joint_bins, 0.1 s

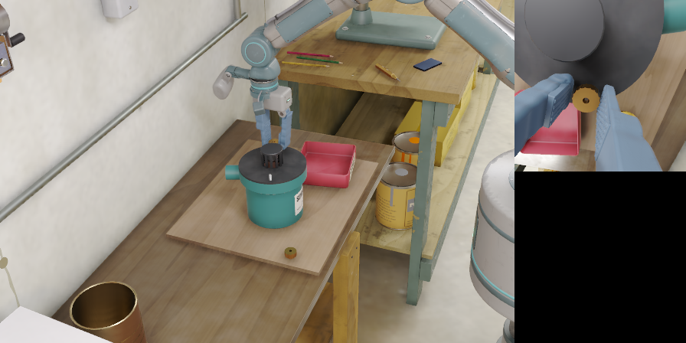R joints -8 45 81 0 55 97, 666 90 170, -1 0 -100, 100 2 -1, 30. Torso joints 204. Base. Camera -58 1294 1017, 45 -70 -55, -86 -50 -6

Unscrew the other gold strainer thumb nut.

128 127 129 127 127 153 85 128 128 128 128
